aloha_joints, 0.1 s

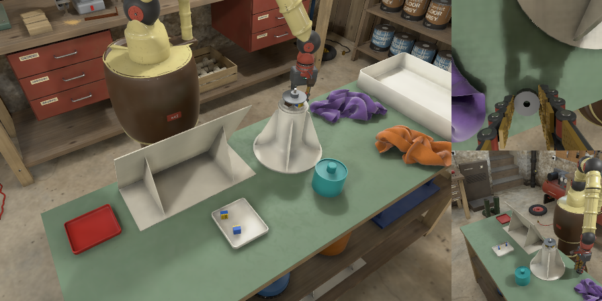R joints -49 32 35 81 0 32 -110, 423 452 817, 0 0 -100, -36 -93 0, 32. Torso joints 257. Camera 1241 -362 1637, -63 36 -68, 51 86 -2
[-0.857, 0.558, 0.608, 1.421, -0.009, 0.551, -1.912, 0.24, 0.257]

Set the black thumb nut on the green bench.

[-0.856, 0.576, 0.614, 1.411, -0.009, 0.535, -1.909, 0.00, 0.257]
